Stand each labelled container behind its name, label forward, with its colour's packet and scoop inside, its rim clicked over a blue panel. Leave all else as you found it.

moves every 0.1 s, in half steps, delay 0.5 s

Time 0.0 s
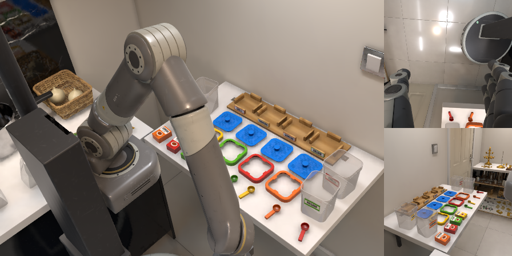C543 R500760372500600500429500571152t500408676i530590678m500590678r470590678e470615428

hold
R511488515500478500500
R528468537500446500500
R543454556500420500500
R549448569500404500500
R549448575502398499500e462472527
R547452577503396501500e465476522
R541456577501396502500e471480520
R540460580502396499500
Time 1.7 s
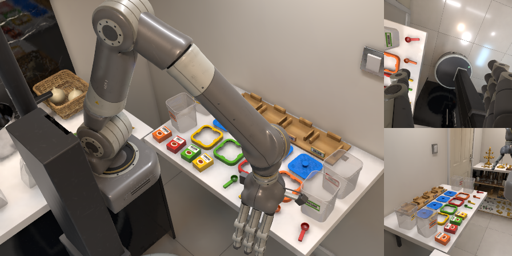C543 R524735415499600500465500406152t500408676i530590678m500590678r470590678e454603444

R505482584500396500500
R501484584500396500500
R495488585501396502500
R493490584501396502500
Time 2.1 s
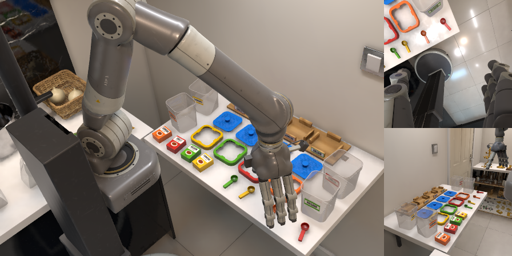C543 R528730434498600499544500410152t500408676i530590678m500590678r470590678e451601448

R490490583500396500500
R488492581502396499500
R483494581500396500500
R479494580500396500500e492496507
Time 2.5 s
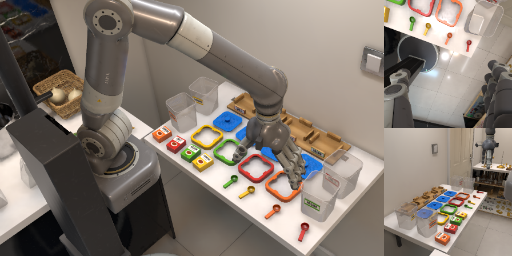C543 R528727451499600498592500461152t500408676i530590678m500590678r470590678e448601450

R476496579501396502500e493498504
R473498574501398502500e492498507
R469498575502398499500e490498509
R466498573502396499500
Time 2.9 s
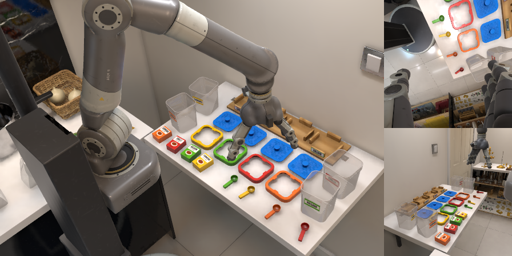C543 R526725469501600497591500541152t500408676i530590678m500590678r470590678e446600454

R465498570500396500500
R463500568500396500500
R465500561502406499500
R469500548502424499500
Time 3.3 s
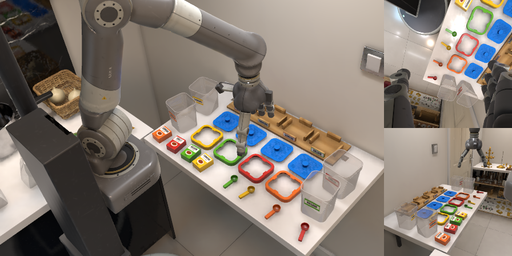C543 R520724489503600499524500597152t500408676i530590678m500590678r470590678e443599456

R478500530501452502500
R492500513501482502500
R501500502
hold
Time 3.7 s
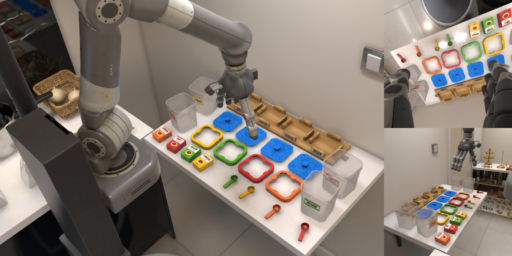C543 R512724504503600501448501586152t500408676i530590678m500590678r470590678e442598458

Rt500501500i500499500m500499500r500499500
R515506495t500509500i500491500m500491500r500491500
R541514489t500512500i500488500m500488500r500488500
R569526480500502500500t500511499i500489499m500489499r500489499
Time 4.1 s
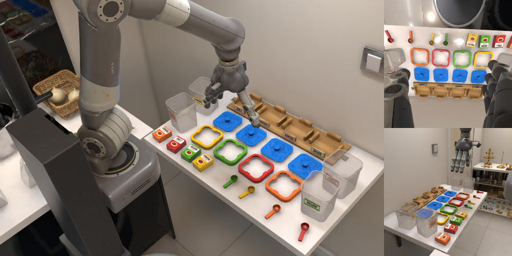C543 R509724508502600502431500572152t500408676i530590678m500590678r470590678e442598459

R595538474500504500500t500508499i500490499m500490499r500490499e599536469
R608544470500504500500t500507500i500496500m500496500r500496500
R612546469498504501500t500506500i500495500m500495500r500495500
R612546471498504501500t500500501
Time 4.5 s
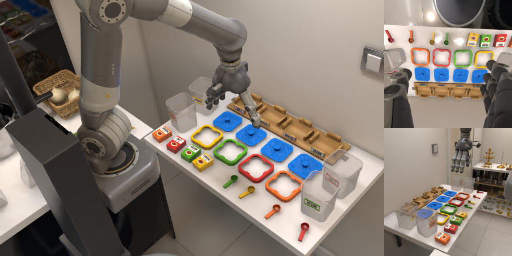C543 R513725507502600502431500572142t500416677i530581679m500581679r470581679e446599457

R614546470499504498500t500513503i500488501m500488501r500488501
R614546470499504498500t500502499i500498500m500498500r500498500
R614546470499504498500t500502499i500501500m500501500r500501500
R614546470499504498500t500498498
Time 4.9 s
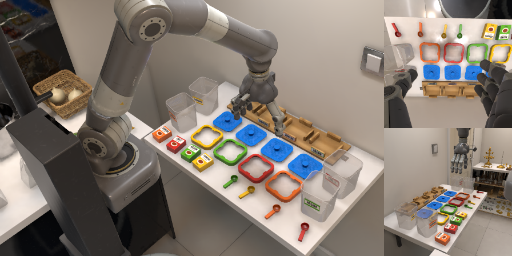C543 R532733501501600502433499574126t500424676i530573678m500573678r470573678e463606452

R614546470499504498500t500499499
R612546471499504498500
R609548472
R591544476499502498500
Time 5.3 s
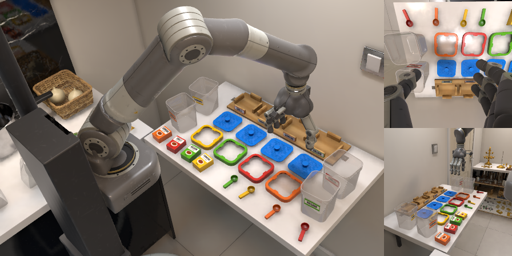C543 R561745494500600501436499576115t500429677i530567678m500567678r470567678e488624450

R566534483499502498500
R539520490499502496500
R514506498
hold
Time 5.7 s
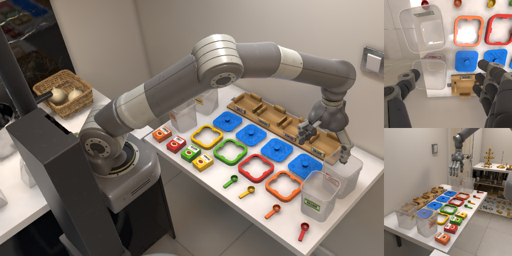C543 R585756487499600501438499578117t500428676i530569678m500569678r470569678e504644451

hold
hold
hold
R499522503
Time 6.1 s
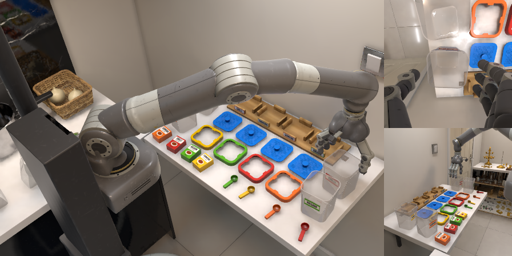C543 R595761484499600500439500579117t500428676i530569678m500569678r470569678e509654453

R497544503e511526495
R499544503
R500528500
R498512501500498500500
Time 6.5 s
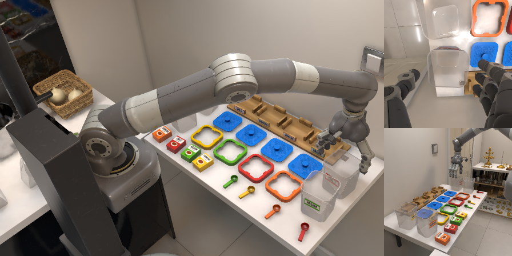C543 R595761484500600500439500579117t500428676i530569678m500569678r470569678e509654453

R498504501
hold
hold
Rt500505500i500496500m500496500r500496500
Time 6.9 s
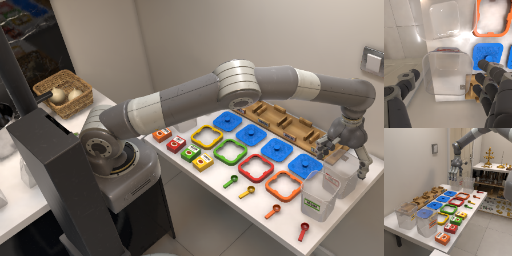C543 R595769484500600500439500579117t500428676i530569678m500569678r470569678e510658453

Rt500513500i500489500m500489500r500489500
Ri500489500m500489500r500489500
Ri500496500m500496500r500495500
Ri500496500m500496500r500496500
Rt500496500i500499500m500499500r500499500
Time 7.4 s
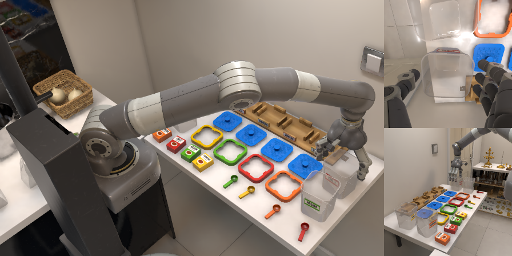C543 R594770485500600500438500578117t500428676i530569678m500569678r470569678e510659453

Rt500500501i500496500m500496500r500497500
Rt500505501i500496500m500496500r500496500
Ri500496500m500496500
Rt500510500i500492500m500492500r500492500
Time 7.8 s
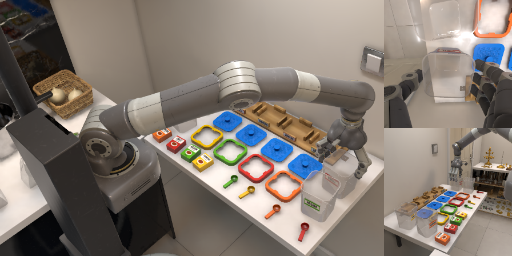C543 R594770485500600500438500578098t500439676i530560678m500560678r470560678e510659453

hold
Rm500492500
Rm500493500
R498496501
R492478507
R478458517
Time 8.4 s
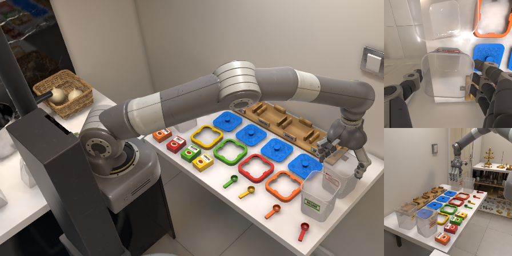C543 R594769485500600500438500578095t500438677i530556678m500556678r470556678e510659453

R446456542
R418466567500498500500
R410476587500496500500
R412482595
R418488599499496503500
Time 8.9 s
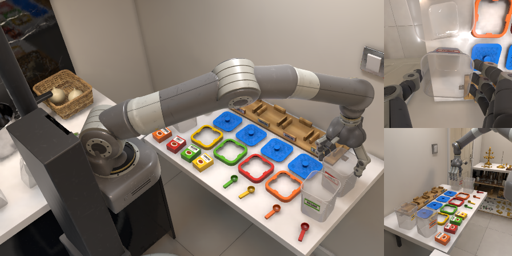C543 R592765486500600500438500578095t500437676i530556678m500556678r470556678e509654453

R423490602e482476543
R427492607501498502500e485484545
R429492608501496502500e485488551
R432492609e486492557
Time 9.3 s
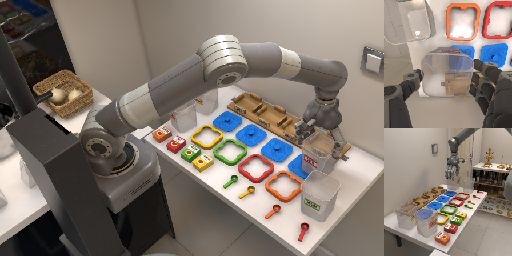C543 R576760502501600500437500577095t500437676i530556678m500556678r470556678e503643456

R436490610500496500500e487496559
R439492611e488504561
R439492613503498501500
R444492616503496501500
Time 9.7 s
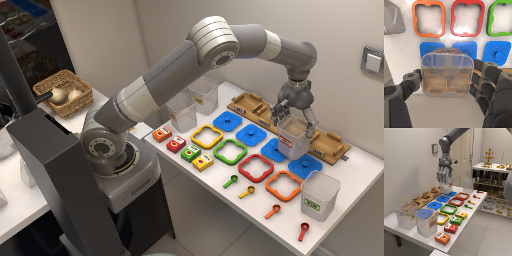C543 R559758525500600500435500576095t500437676i530556678m500556678r470556678e498636466

R449492617500496500500
R452494620
R457496623500498500500
R464502620502496499500
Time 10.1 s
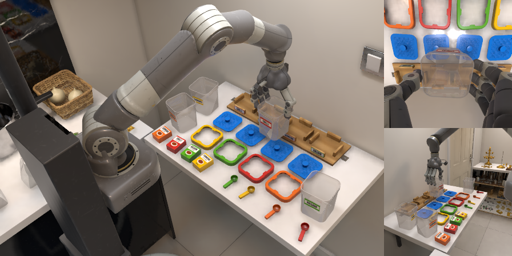C543 R543755553500600500433500574095t500437676i530556678m500556678r470556678e495636483

R471506614502496499500
R478512589
R486518561
R496512528
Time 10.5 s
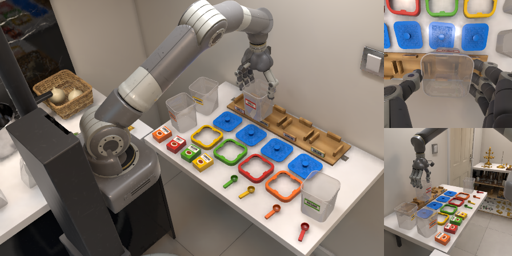C543 R534754576500600499432500573095t500437676i530556678m500556678r470556678e492640496

hold
hold
hold
R496514499
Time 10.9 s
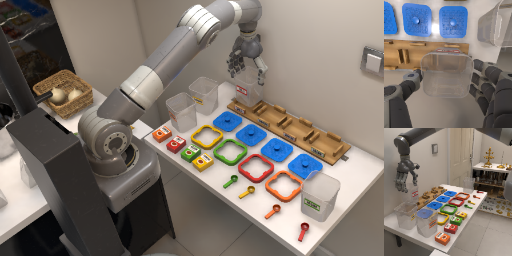C543 R527757600500600499430500572095t500437676i530556678m500556678r470556678e487655516

R491530499
R494536500
R498530501
R500524500
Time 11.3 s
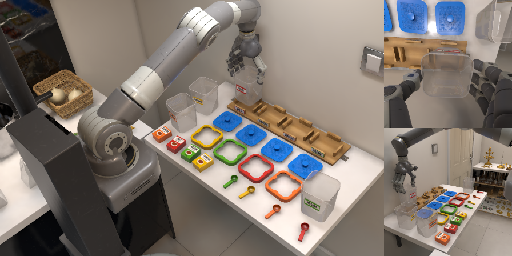C543 R528757601500600500430500572095t500437676i530556678m500556678r470556678e487655517

R500516500
R500508500
Re505504496
hold
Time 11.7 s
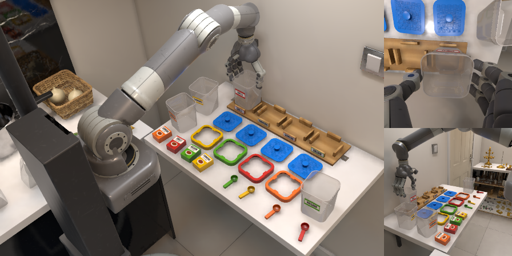C543 R526764601500600500430500572095t500437676i530556678m500556678r470556678e488658518

hold
Rt500508500i500495500m500495500r500496500
Rt500503500i500498500m500498500r500498500
Rt500499500i500501500m500501500r500501500
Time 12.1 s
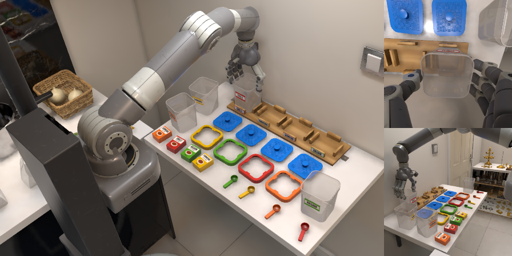C543 R526766601500600500430500572095t500437676i530556678m500556678r470556678e488659518

Rt500498500i500502500m500502500r500502500
Rt500497500i500504500m500504500r500504500
Rt500497500i500504500m500504500r500504500
Ri500504500m500504500r500504500
Rt500500499
Rt500501500
Rr500501500
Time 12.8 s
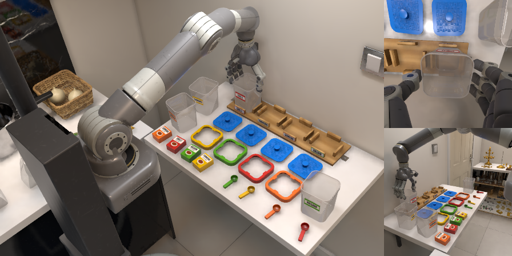C543 R526766601500600500430500572098t500436676i530557678m500557678r470557678e489660518

Rt500501500
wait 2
R498474501t500493500i500508500m500508500r500508500
R490450501500498500500t500493500
R451448503500496500500
R408464506500492500500
R382484510500490500500
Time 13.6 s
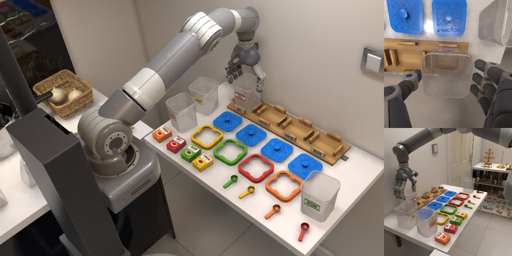C543 R527767601500600500430500572104t500435676i530562678m500562678r470562678e489660518

R375500510498490501500
R379508509498492501500
R385512509500492500500e472480511
R409514505500492500500
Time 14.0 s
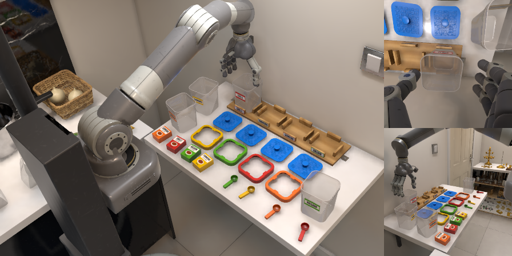C543 R516757602500600501428500569117t500429676i530569678m500569678r470569678e485649516

R442514503
R473510502501498502500
R492504500
hold
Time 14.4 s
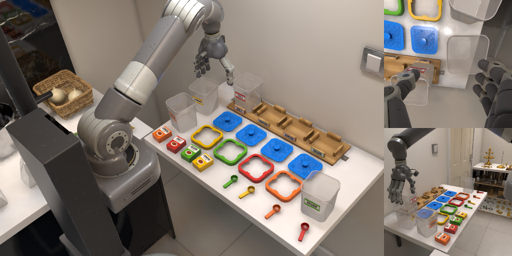C543 R492758604500600500424500565118t500428676i530569678m500569678r470570678e478643517

hold
R501524497
R501546497498498501500
R501544497
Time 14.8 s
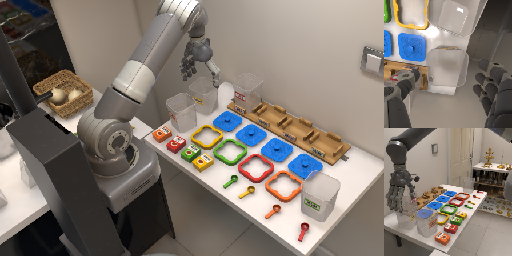C543 R481760605500600500422500562118t500428676i530569678m500570678r470570678e475641519

R500528500
R499514498
hold
hold
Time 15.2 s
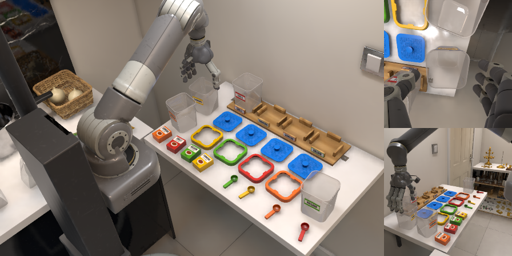C543 R481765604500600500421500562118t500428676i530569678m500570678r470570678e476644521

hold
Rt500506500i500497500m500497500r500497500
Rt500513500i500489500m500489500r500489500
Ri500489500m500489500r500489500
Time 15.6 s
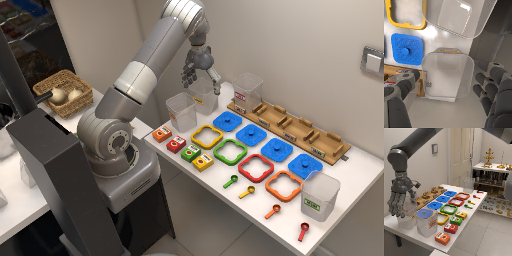C543 R481769604500600500421500562118t500428676i530569678m500570678r470570678e476646522

Ri500490500m500490500r500490500
Ri500495500m500495500r500496500
Rt500495500i500501500m500501500r500501500
Rt500499500i500499500m500499500r500499500
Rt500505501i500498500m500497500r500496500
Rt500510500i500492500m500492500r500492500
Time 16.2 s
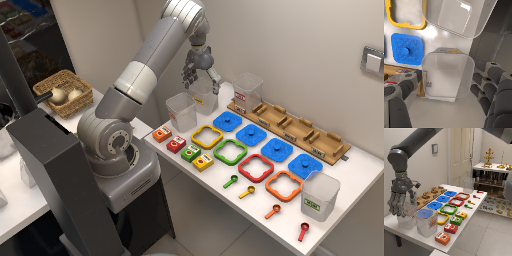C543 R481769604500600500421500562098t500439676i530560678m500560678r470560678e476646522

Rt500510500i500492500m500492500r500492500
Ri500492500m500492500r500492500
Rt500510500
Ri500494500r500494500
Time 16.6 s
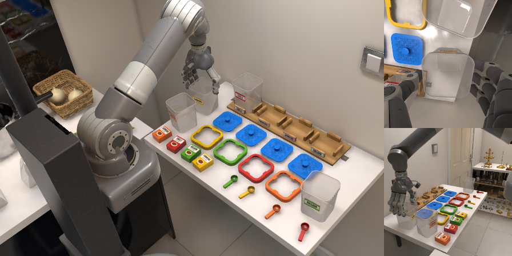C543 R481769604500600500421500562099t500436676i530559678m500559678r470559678e476646522

R500494500m500494500
R500472500
R501444497
R510412491
R521392481500502500500
R539388471500504500500
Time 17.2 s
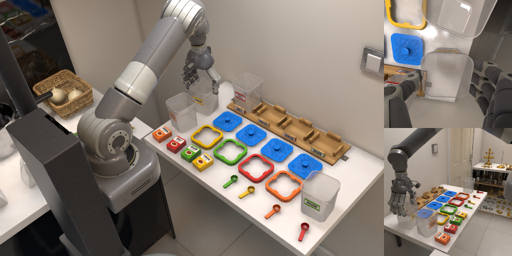C543 R481769604500600500421500562095t500437676i530556678m500556678r470556678e476646522

R557398461500504500500
R574412456498504501500
R586424454498506501500e517478453
R598436457498506501500
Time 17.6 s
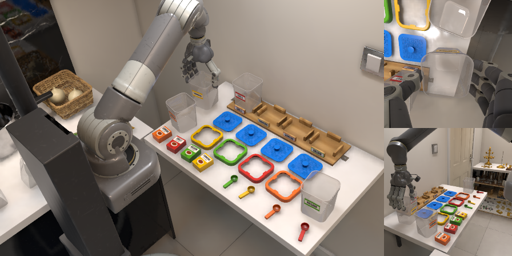C543 R483755603500600500421500562095t500437676i530556678m500556678r470556678e474636515

R608448456498506501500
R610462457500508500500
R613476460500508500500
R615502466498506501500
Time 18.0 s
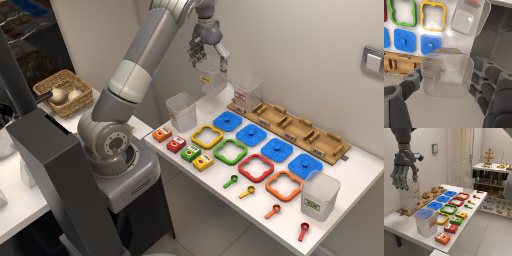C543 R494735596500600500423500564095t500437676i530556678m500556678r470556678e474628506

R613530473498506501500
R597564480499506498500
R576590487
R550608493499502498500
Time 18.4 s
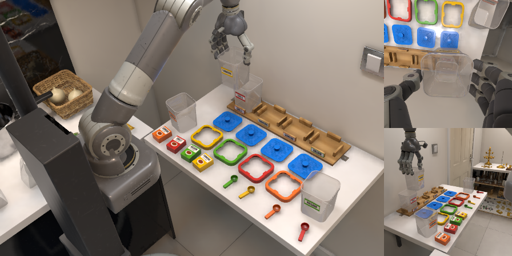C543 R516723586500600500426500568095t500437676i530556678m500556678r470556678e479627498

R530614497
R513598500e526548504
R503572501
R500538500
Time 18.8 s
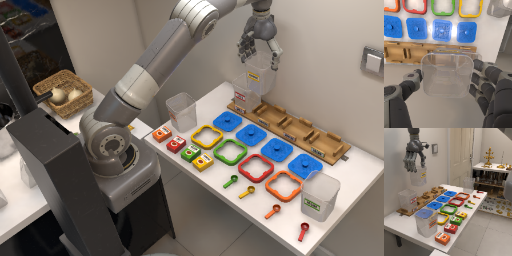C543 R541729579499600500430500571095t500437676i530556678m500556678r470556678e488637499

hold
R498498501
R498498501502500499500
hold
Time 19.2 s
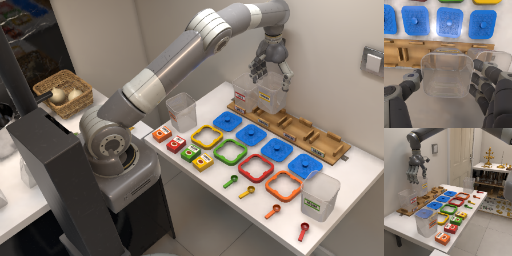C543 R549752578499600499430500572095t500437676i530556678m500556678r470556678e496651502

hold
R500514500
R500528500
R500534500
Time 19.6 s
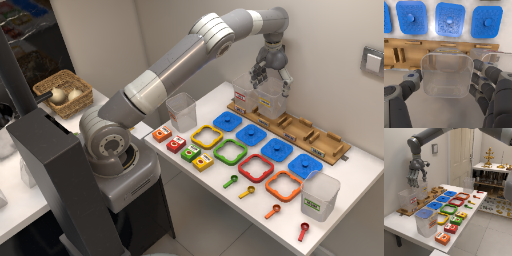C543 R549757578500600499430500572095t500437676i530556678m500556678r470556678e497653502

R500530500
R499524498
R499514498
R500506500
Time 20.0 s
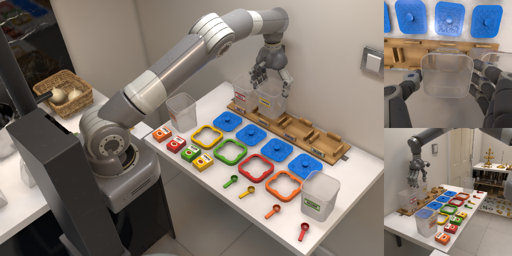C543 R549760578500600500430500572095t500437676i530556678m500556678r470556678e497654502

hold
hold
Rt500508500i500496500m500495500r500496500
Rt500503500i500499500m500498500r500499500
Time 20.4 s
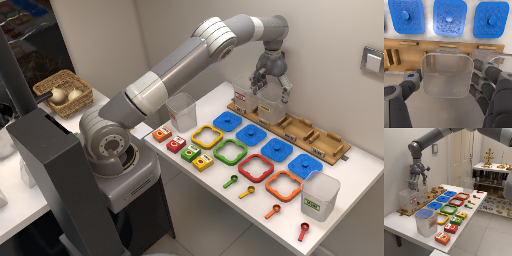C543 R549765578500600500430500572095t500437676i530556678m500556678r470556678e498657503

Rt500499500i500501500m500501500r500501500
Rt500498500i500502500m500502500r500502500
Rt500497500i500503500m500504500r500503500
Rt500497500i500504500m500504500r500504500
Rt500497500
Rt500500499i500503500m500503500r500503500
Rt500501500
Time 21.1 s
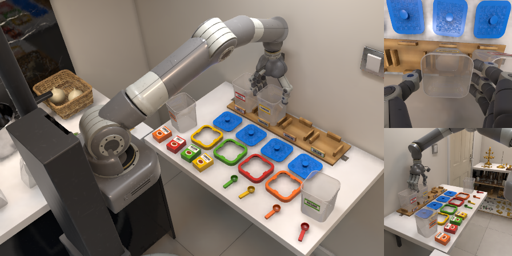C543 R549766578500600500430500572100t500435676i530558678m500558678r470558678e498657503

hold
Ri500501500
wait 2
R498474501t500494500i500508500m500507500r500508500
R487448500
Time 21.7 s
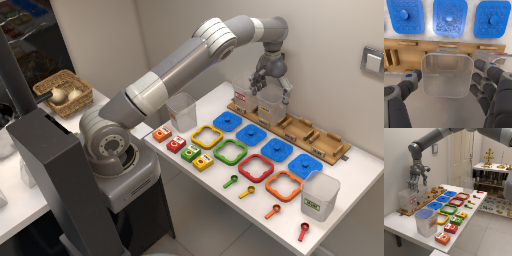C543 R549766578500600500430500572105t500434676i530562678m500562678r470562678e498657503

R446448500500504500500
R399466500500506500500
R377482503500506500500
R373492502498506501500
R371500503499508503500e462452499
R371504503501508502500e463458501
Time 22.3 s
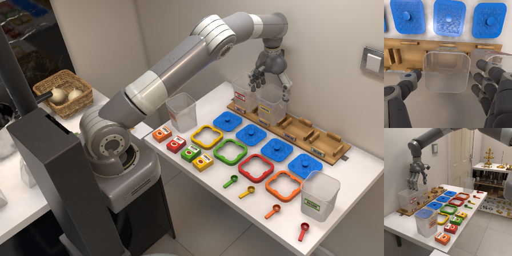C543 R548761578500600500430500572113t500431676i530568679m500567679r470568679e497653502

R373504502500506500500e460462506
R373504502498506501500
R371506503499506503500
R371506503501506502500
